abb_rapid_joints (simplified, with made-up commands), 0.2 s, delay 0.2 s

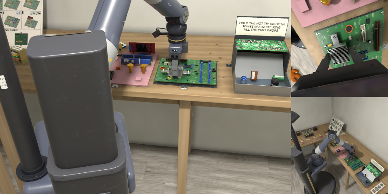R joints 46 45 83 0 52 -116, 396 -349 843, 0 0 -100, 94 -34 0, 61. Torso joints 463. Base. Camera -712 -55 1469, 82 -12 -55, -17 -98 -3
MoveAbsJ [46.1,45.0,83.0,0.0,51.7,-115.9], v10, fine, tool0;
g_MoveTo 61.2;
Set_torso [463.1];
Set_base [0.0,0.0,0.0];

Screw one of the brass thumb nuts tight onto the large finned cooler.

MoveAbsJ [46.0,44.0,82.8,-0.1,52.9,-115.8], v50, fine, tool0;
g_MoveTo 68.5;
Set_base [0.1,0.0,0.0];
